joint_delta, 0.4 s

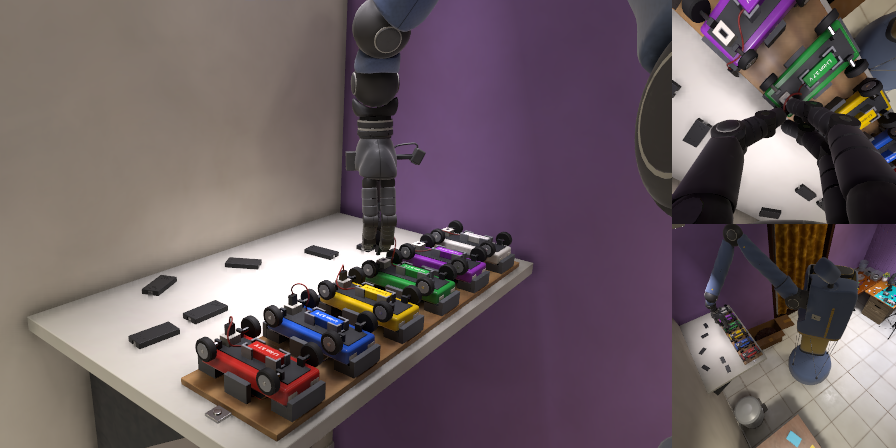R joints 5 138 -64 115 -28 29 6, 251 -838 900, -5 5 -100, -5 100 6, 0, tips 0 -9 176, 15 12 178, -15 7 176. Torso joints 587. Base. Camera 356 109 1231, -4 -95 -31, -100 3 3

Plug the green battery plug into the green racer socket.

R489506496509512493424500t500505498i500492497m500499500 B500500500
